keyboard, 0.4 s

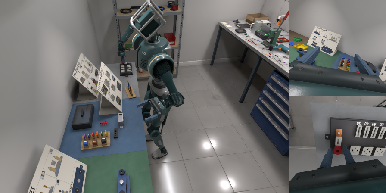R -281 953 1728, 0 100 0, 39 0 -92, 33. L -40 718 698, -91 7 -41, -42 -5 91, 110. Base. Camera 1029, -3 65 76, 100 4 0

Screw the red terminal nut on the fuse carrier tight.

R> q11
